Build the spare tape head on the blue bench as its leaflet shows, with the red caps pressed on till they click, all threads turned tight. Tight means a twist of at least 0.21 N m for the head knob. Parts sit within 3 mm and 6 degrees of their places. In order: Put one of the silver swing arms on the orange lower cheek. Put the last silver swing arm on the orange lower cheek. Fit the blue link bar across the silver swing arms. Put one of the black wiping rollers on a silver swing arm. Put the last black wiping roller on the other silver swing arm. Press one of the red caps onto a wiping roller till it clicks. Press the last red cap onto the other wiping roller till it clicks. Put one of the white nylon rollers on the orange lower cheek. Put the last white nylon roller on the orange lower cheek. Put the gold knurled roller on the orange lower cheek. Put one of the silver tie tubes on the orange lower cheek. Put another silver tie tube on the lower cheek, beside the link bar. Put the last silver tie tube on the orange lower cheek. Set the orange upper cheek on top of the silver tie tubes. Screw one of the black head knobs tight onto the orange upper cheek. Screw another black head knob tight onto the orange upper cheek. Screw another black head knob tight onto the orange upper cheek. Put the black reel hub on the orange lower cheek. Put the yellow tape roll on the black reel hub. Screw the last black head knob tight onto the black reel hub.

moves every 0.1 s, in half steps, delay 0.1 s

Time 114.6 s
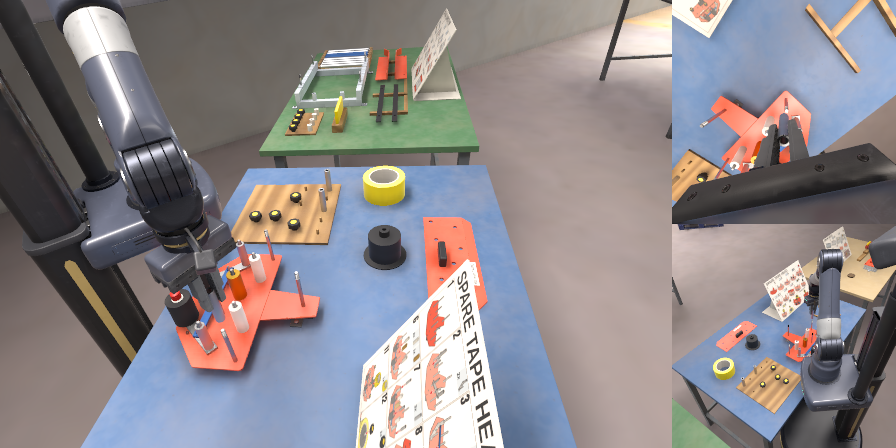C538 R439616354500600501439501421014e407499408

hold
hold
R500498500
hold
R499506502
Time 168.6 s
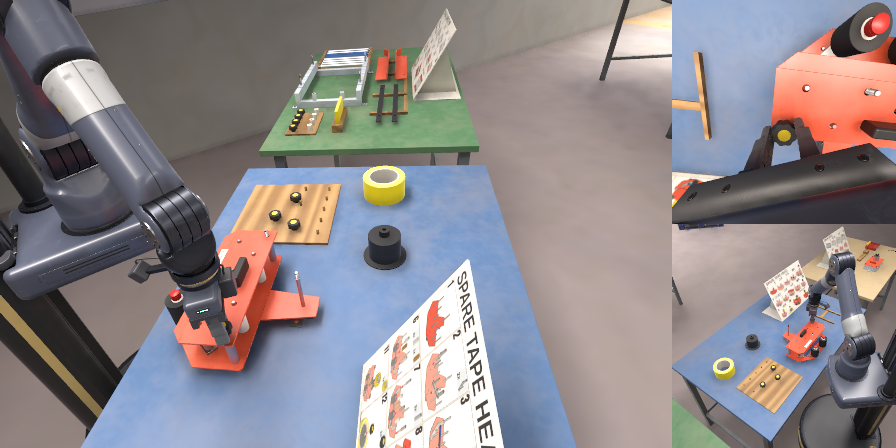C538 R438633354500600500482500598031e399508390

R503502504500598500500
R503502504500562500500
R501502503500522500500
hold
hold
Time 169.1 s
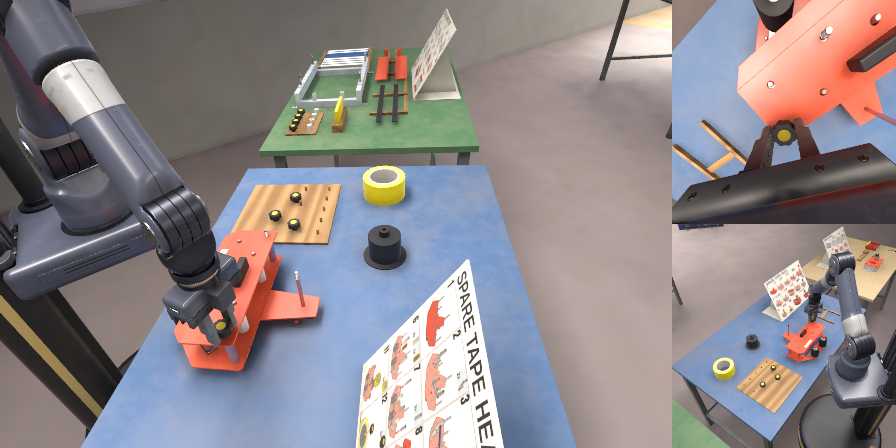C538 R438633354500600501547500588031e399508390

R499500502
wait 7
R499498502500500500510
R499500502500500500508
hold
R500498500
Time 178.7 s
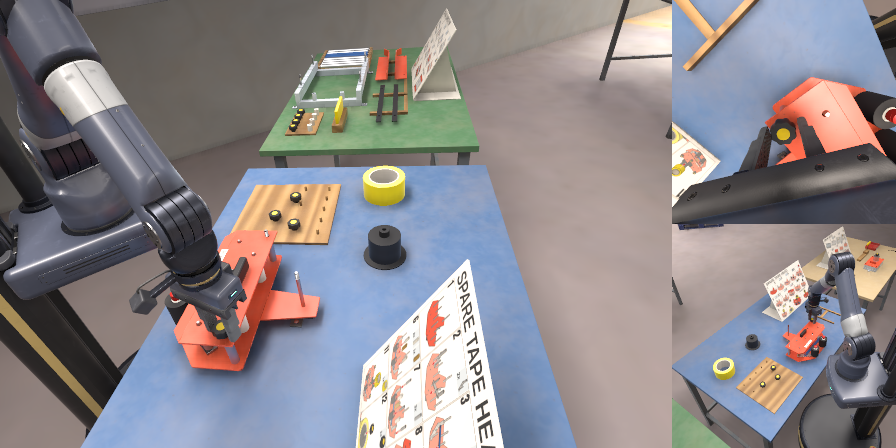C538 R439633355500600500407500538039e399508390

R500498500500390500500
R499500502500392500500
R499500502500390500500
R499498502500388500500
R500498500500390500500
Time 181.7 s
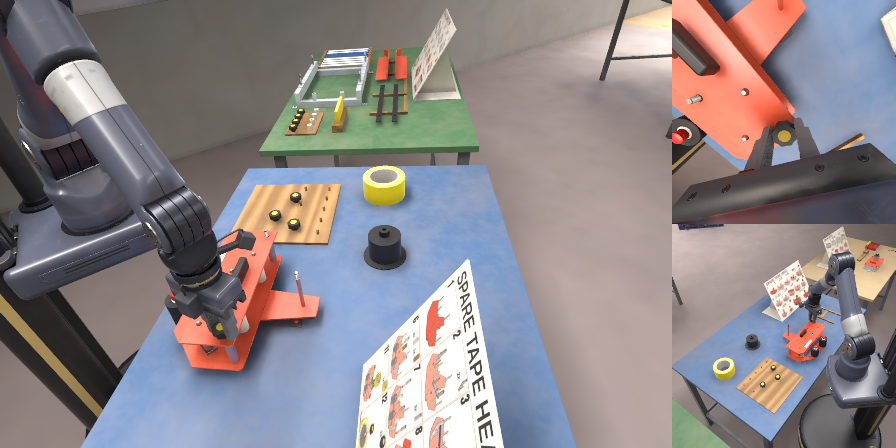C538 R439633355500600501581500442030e399508390

R499500502500608500500
R499500502500610500500
R499500502500610500500
R498500504500612500500
R498500504500610500500
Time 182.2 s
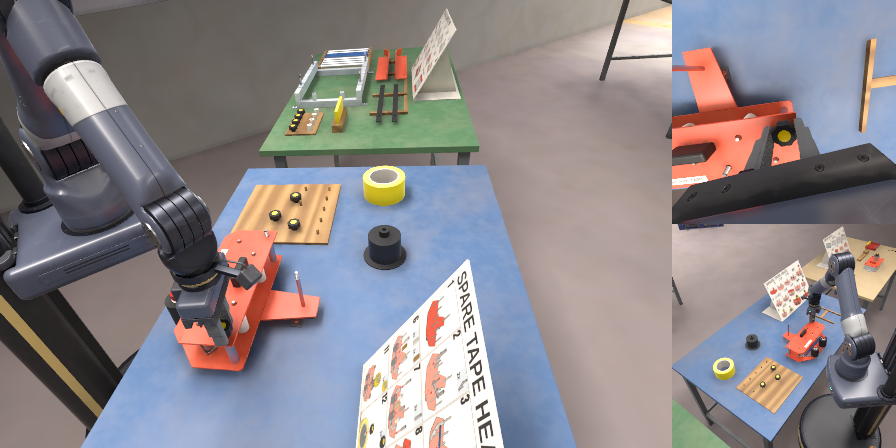C538 R439633354500600500491500400030e399508389

R498500504500608500500
R498500504500608500500
R497500505500612500500
R499500506500610500500
R499500506500608500500
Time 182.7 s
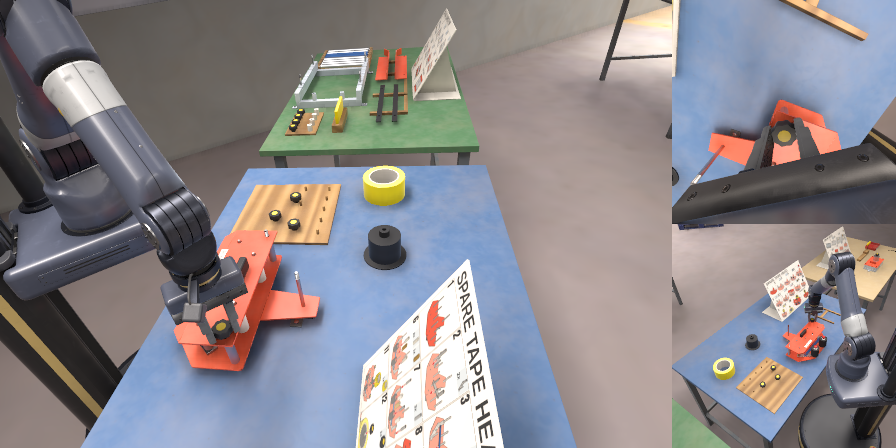C538 R439633354500600500409500458030e399508389

R499500506500610500500
R501500507500610500500
R501500507500610500500
R502500505500612500500
R502500505500610500500
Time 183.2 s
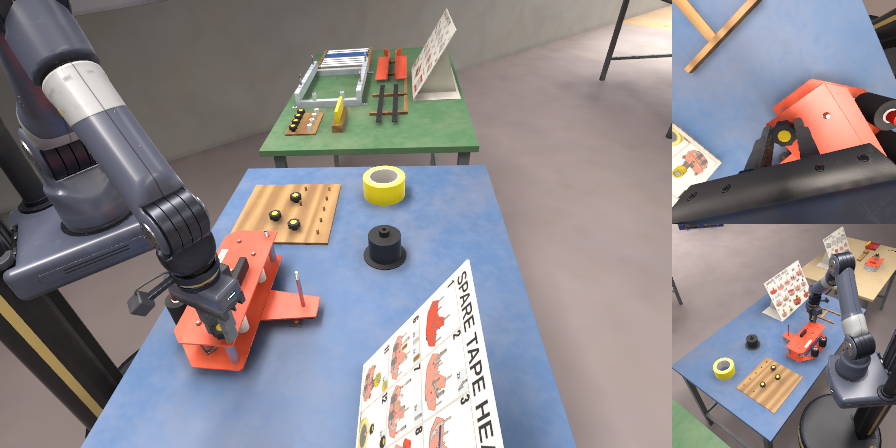C538 R438633354500600500418500557030e399508389

R503500506500608500500
R503500506500610500500
R504500505500610500500
R504500505500608500500
R504500505500604500500
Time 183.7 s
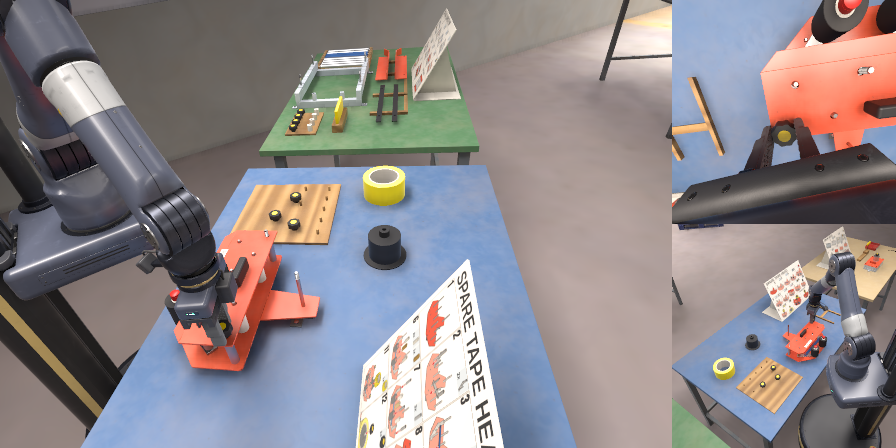C538 R438633354500600501508499600030e399508389

R504500502500568500500
R504500502500524500500
hold
hold
R500500500500500500500
hold
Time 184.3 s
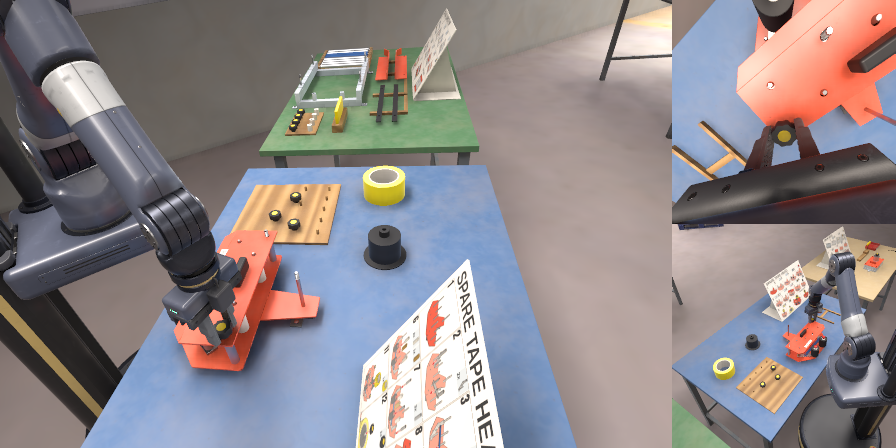C538 R438633355500600501547499588030e399508389

hold
hold
R500500500500500500500
hold
hold
hold
R500500500500500500510
R500500500500500500509
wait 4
R499498502500492500500
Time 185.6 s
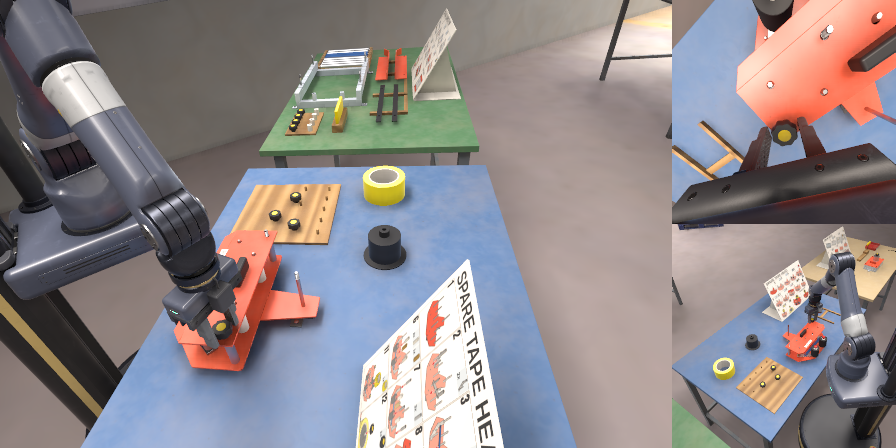C538 R438633354500600501547499588039e399508389

R501498503498452499500
R501500503498412499500
R501500503500394500500
R499500502500390500500
R500498500500390500500
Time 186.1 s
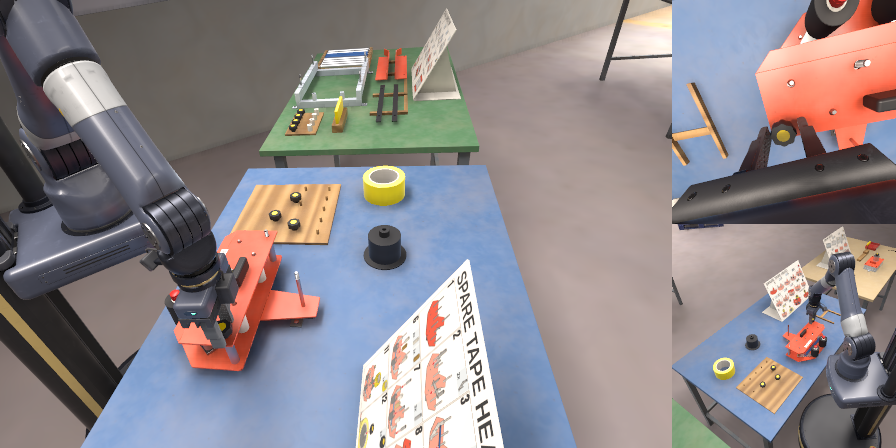C538 R439633355500600501493499600039e399508389

R500498500500390500500
R499500502500390500500
R499500502500390500500
R499498502500390500500
R500498500500390500500
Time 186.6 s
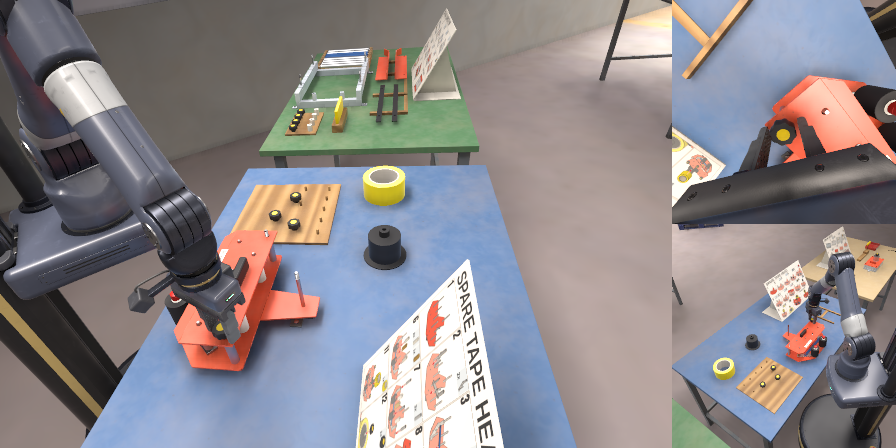C538 R439633355500600500410500545039e399508389

R500500500500390500500
R499500502500390500500
R499498502500390500500
R499498502500390500500
R500500500500390500500
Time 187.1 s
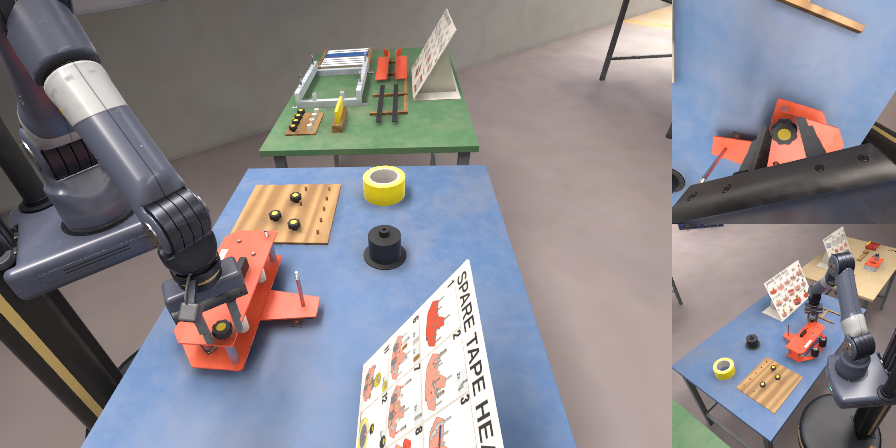C538 R439633355500600500416500445039e399508390

R498500499500390500500
R497500501500390500500
R499498502500390500500
R499498502500390500500
R500498500500390500500
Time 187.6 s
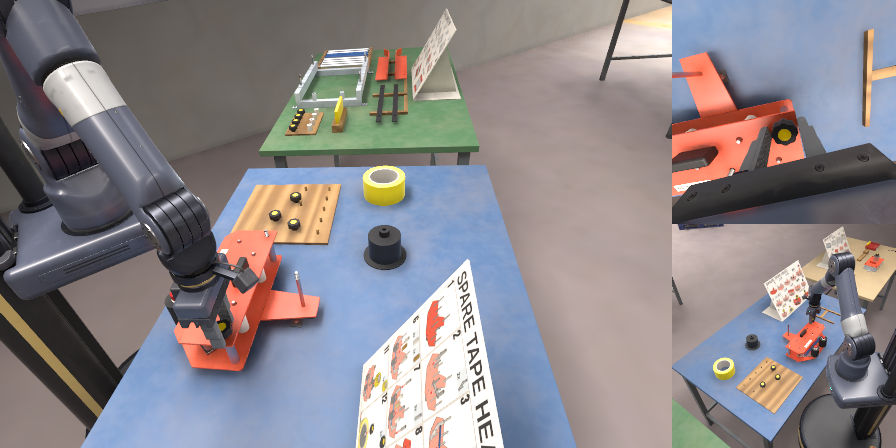C538 R438633355500600500505500400039e399508389

R500500500500390500500
R499500502500388500500
R499500502500390500500
R499498502500392500500
R499498502500390500500
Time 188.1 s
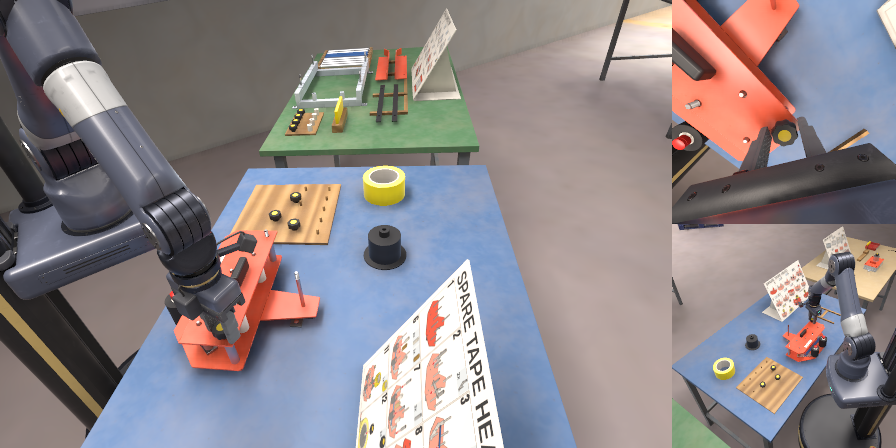C538 R439633355500600501589500454039e399508389

R499498502500398500500
R500500500500436500500
R500500500
hold
R499498502500500500461
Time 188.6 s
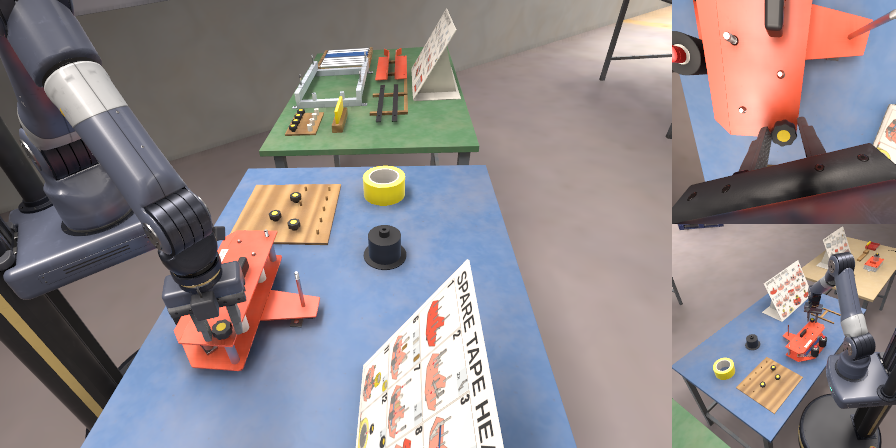C538 R439633355499600501597500523039e399508389

hold
hold
hold
R500500500498508499500
R500500500498546499500
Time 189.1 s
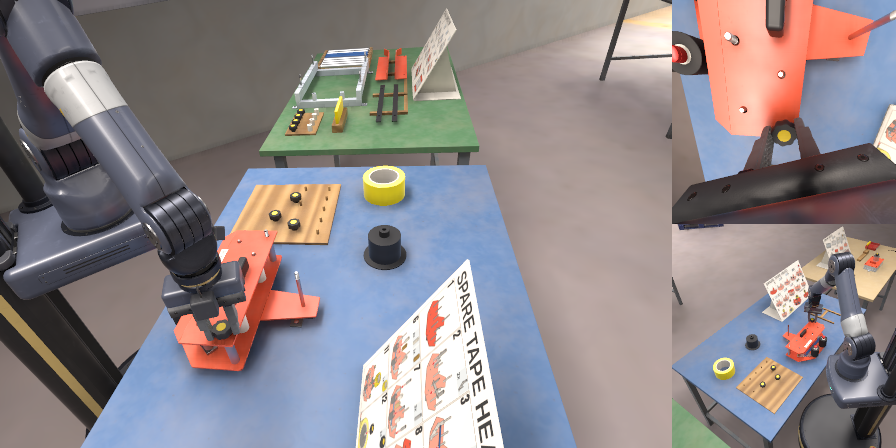C538 R438633355499600501597500523031e399508389

R499500502500588500500
R499500502500606500500
R499500502500608500500
R499500502500608500500
R499500502500610500500
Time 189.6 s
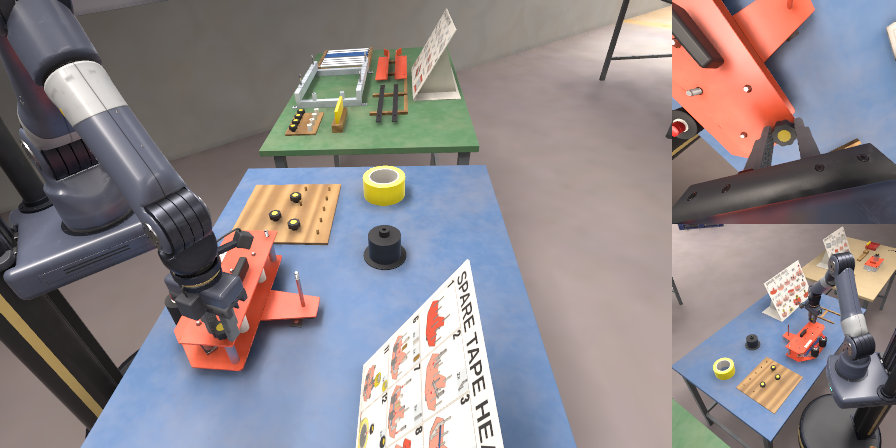C538 R439633355500600501586501449031e399508389

R499500502500610500500
R497500501500610500500
R497500501500608500500
R496500503500608500500
R498500504500612500500
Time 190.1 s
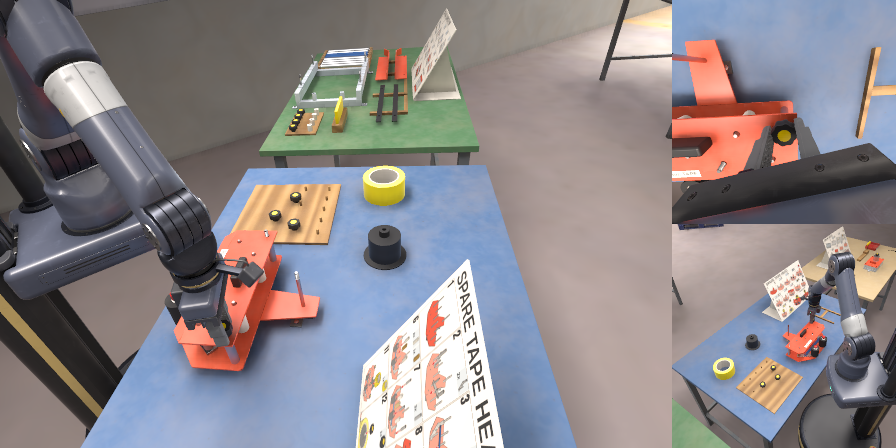C538 R439633354500600501500501400031e399508389

R498500504499610502500
R498500504499608502500
R498500504500608500500
R498500504500608500500
R498500504499612502500
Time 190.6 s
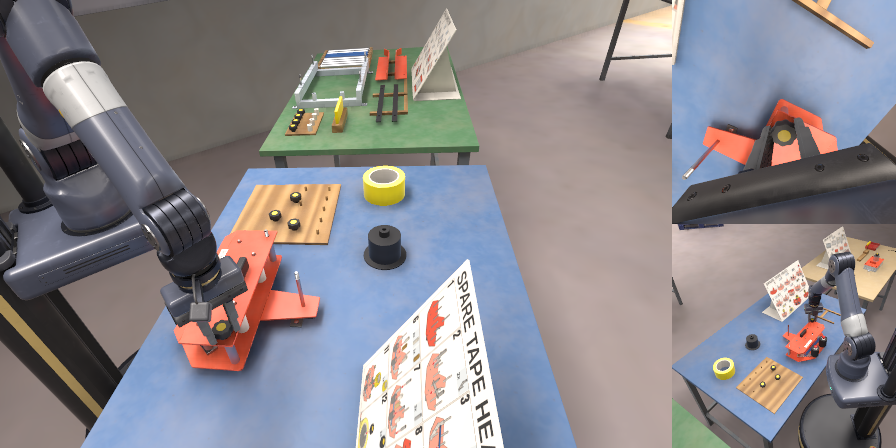C538 R439633354500600501414501449031e399508389

R498500504499610502500
R500500504500608500500
R500500504500610500500
R500500504500610500500
R500500504500610500500
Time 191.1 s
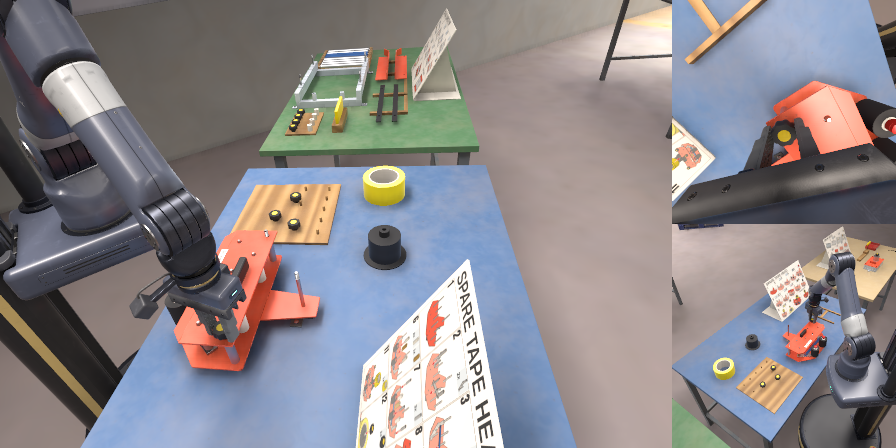C538 R438633354500600500413500549031e399508389

R500500504500610500500
R500500504502610501500
R501500503502610501500
R501500503500610500500
R501500503500604500500
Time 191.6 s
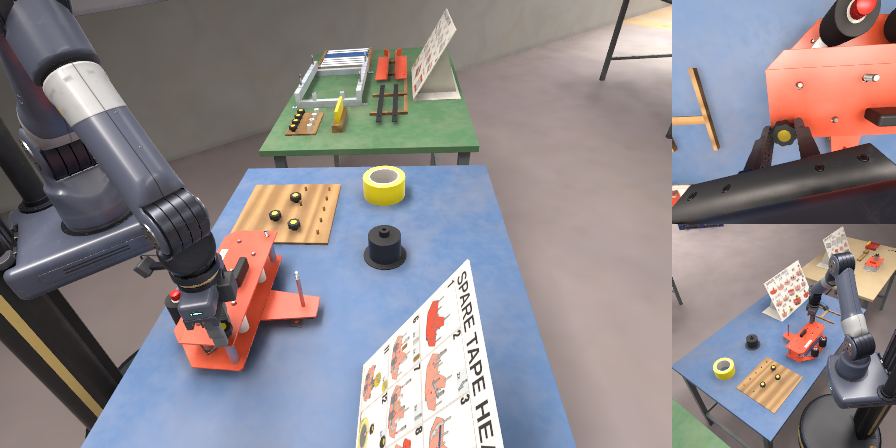C538 R438633354500600500499500600031e399508389

R501500503500564500500
hold
hold
R501500503500500500500
hold
hold
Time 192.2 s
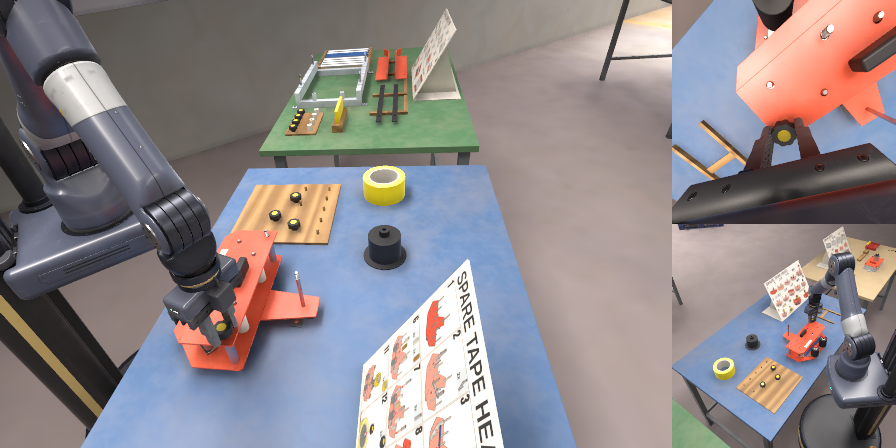C538 R438633354500600500547500588031e399508389

R501500503500498500510
R501500503500498500508
hold
hold
R500498500500492500500
R500498500500458500500
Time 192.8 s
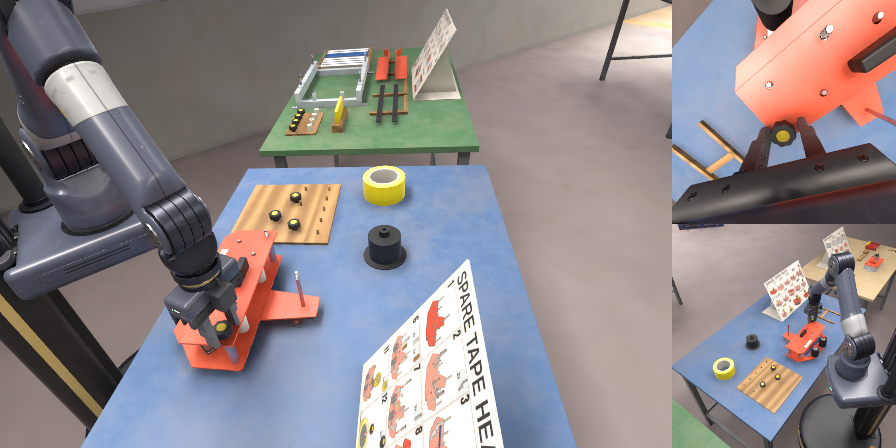C538 R439634355500600500547500588039e399508389

R500498500500420500500
R499500502500402500500
R499500502500398500500
R499498502500398500500
R500498500500400500500
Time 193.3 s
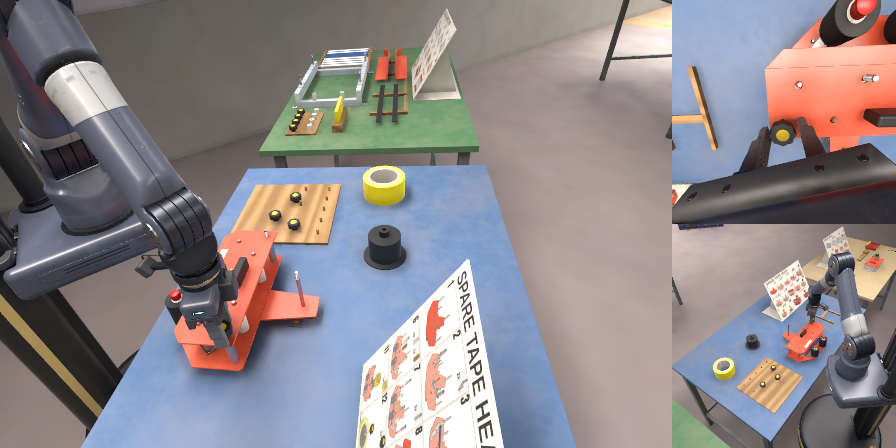C538 R439634355500600500477500597039e399508389

R498500499500398500500
R497500501502398501500
R499498502502398501500
R500498500500398500500
R499500502500400500500
